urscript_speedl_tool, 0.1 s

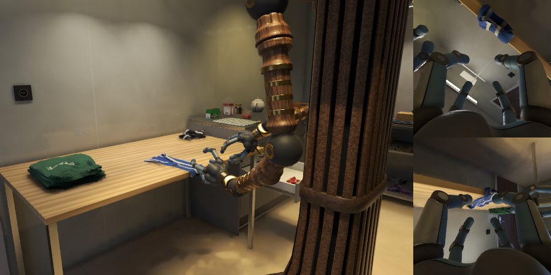R 115 439 1522, -77 61 17, -57 -56 -60, 70, tips 0 -44 179, 45 0 179, 0 45 179, -45 0 179. L -16 441 1396, -52 -15 84, -24 97 2, 84, tips 0 52 179, 52 0 179, 0 -52 179, -52 0 179. Base. Camera 1319, 0 22 98, 100 0 0

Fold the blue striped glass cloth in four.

speedl(in_tool([0.000, 0.000, 0.000, 0.00, 0.00, 0.00]), a=5) # right
rq_move(164) # right
set_thumb([0.000, 0.000, 0.000]) # right
set_index([0.000, 0.000, 0.000]) # right
set_middle([0.000, 0.000, 0.000]) # right
set_ring([0.000, 0.000, 0.000]) # right
speedl(in_tool([0.029, 0.064, -0.023, -0.07, -0.04, 0.55]), a=5) # left
rq_move(145) # left
set_thumb([0.000, 0.000, 0.000]) # left
set_index([0.000, 0.000, 0.000]) # left
set_middle([0.000, 0.000, 0.000]) # left
set_ring([0.000, 0.000, 0.000]) # left
set_base([0.000, 0.000, 0.00])
